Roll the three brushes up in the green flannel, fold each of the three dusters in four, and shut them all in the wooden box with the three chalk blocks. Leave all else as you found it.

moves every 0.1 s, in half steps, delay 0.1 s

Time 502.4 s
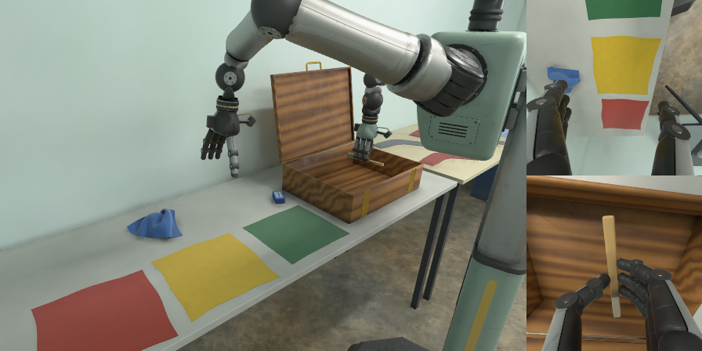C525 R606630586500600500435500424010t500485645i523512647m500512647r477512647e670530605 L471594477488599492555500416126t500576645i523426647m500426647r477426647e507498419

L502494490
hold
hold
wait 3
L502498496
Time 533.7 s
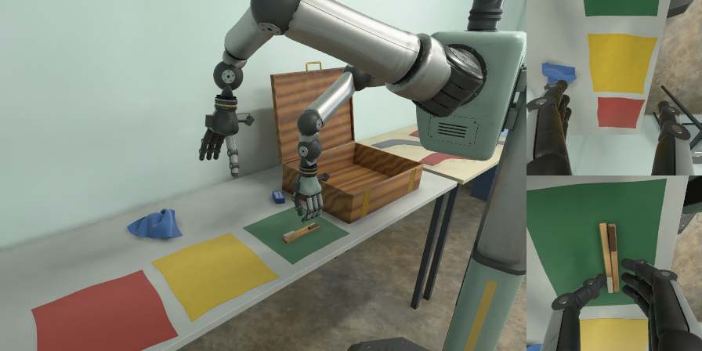C525 R538649509500600499562499422022t500479645i523519647m500519647r477519647e582543558 L471593475489599491557499418126t500576645i523426647m500426647r477426647e508496419

R514426520500508500500t500499500i500501500m500501500r500501500
R520434526500508500500t500496500i500504500m500504500r500504500
R528444534500508500500t500499500i500501500m500501500r500501500e521462540
R539456543500512500500t500496500i500504500m500504500r500504500e527462546
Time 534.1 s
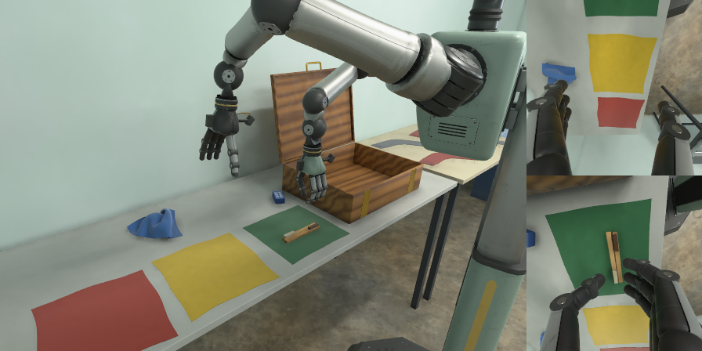C525 R541636514499600499558500418027t500477645i523522647m500522647r477522647e584536564 L471593475489599491557499418126t500576645i523426647m500426647r477426647e508496419

R551468553500518498500t500499500i500501500m500500499r500500499e535458552
R563480565500522498500t500496500i500504500m500503500r500504500e547466561
R571488571500524500500t500499500i500501500m500501500r500501500e561484569 Le500498506
R575494575500524500500t500496500i500503500m500504500r500504500e571494569
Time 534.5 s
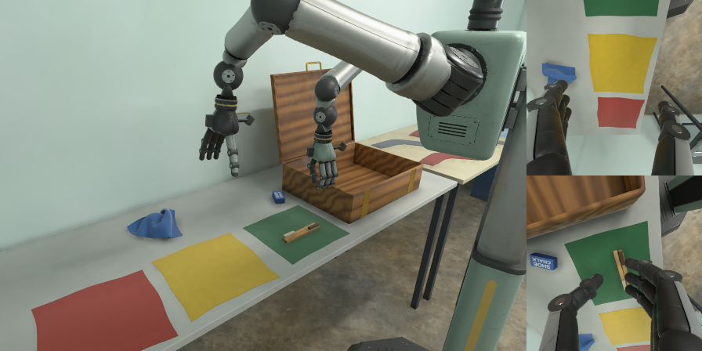C525 R552630526500600500546500411032t500474645i523525647m500524647r477524647e593528576 L471593475489599491557499418126t500576645i523426647m500426647r477426647e508496419

R577496577500522498500t500499500i500500499m500501500r500501500
R575494575500522498500t500496500i500504500m500504500r500504500
R575496577500522500500t500499500i500501500m500501500r500501500
R575496575500522500500t500496499i500504500m500504500r500504500
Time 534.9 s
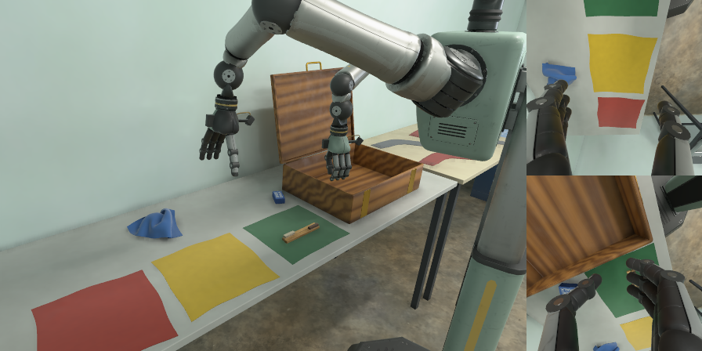C525 R568629543500600500530500405037t500472645i523527646m500527647r477527647e610527591 L471593475489599491557499418126t500576645i523426647m500426647r477426647e508496419

R577496577500524498500t500499500i500501500m500501500r500501500e599494547
R575494577500524498500t500496500i500504500m500504500r500504500e603490541
R575494575500522500500t500499500i500501500m500501500r500501500e606492533
R575496575500522500500t500496500i500504500m500504500r500504500
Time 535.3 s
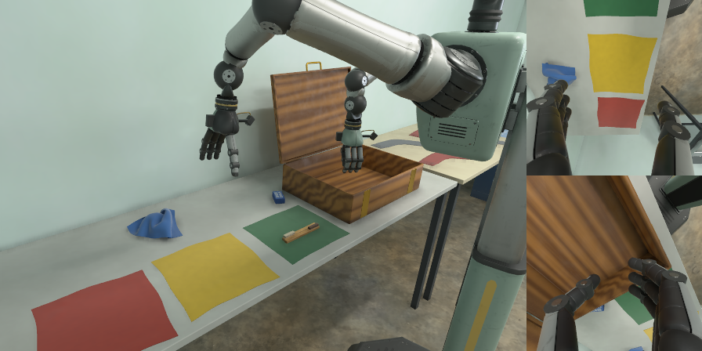C525 R586628561500600499511499401043t500469645i523530647m500530647r477530647e638525603 L472593475489599491557499418126t500576645i523426647m500426647r477426647e508496419

R575496575500524500500t500499500i500501500m500501500r500501500
R575496575502524500500t500496500i500504500m500504500r500504500
R575496573502522498500t500499500i500501500m500501500r500501500
R577496571500522498500t500495500i500504500m500504500r500504500
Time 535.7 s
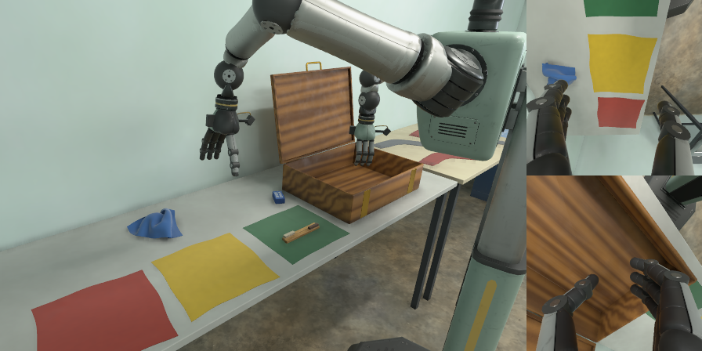C525 R600628576499600499495499400047t500467645i523532647m500532647r477532647e658526605 L472593475489599491557498418126t500576645i523426647m500426647r477426647e508496419

R579498571500524500500t500499500i500501500m500501500r500501500e604500485
R579500569500524500500t500496500i500504500m500504500r500504500e602504481
R579500567502524500500t500499500i500501500m500501500r500501500
R583500567502526498500t500495500i500504500m500504500r500504500
